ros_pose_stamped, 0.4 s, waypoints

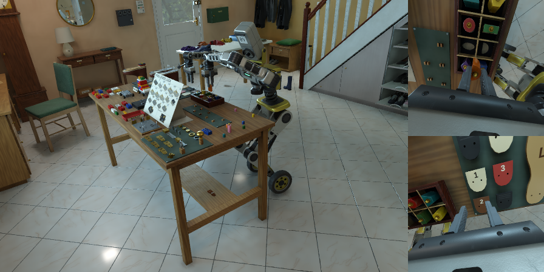R 421 -400 921, -1 0 -100, 19 -98 0, 42. L 361 -119 946, 0 1 -100, -99 -11 0, 21. Base. Camera 1158 1874 1609, -30 -84 -45, -92 37 -8
right_pose: {position: {x: 0.4207, y: -0.3997, z: 0.9209}, orientation: {x: -0.995, y: -0.097, z: 0.003, w: 0.002}}
right_gripper: {position: 0.0419}
left_pose: {position: {x: 0.3606, y: -0.1186, z: 0.9465}, orientation: {x: -0.744, y: 0.668, z: 0.000, w: 0.003}}
left_gripper: {position: 0.0207}
base: {forward: 0.0000, left: 0.0000, turn_left: 0.000}

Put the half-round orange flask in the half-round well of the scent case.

right_pose: {position: {x: 0.4207, y: -0.3996, z: 0.9211}, orientation: {x: -0.995, y: -0.097, z: 0.003, w: 0.002}}
left_pose: {position: {x: 0.3384, y: -0.1541, z: 0.9321}, orientation: {x: -0.772, y: 0.635, z: 0.001, w: -0.001}}
left_gripper: {position: 0.0000}
base: {forward: -0.0001, left: 0.0000, turn_left: 0.000}
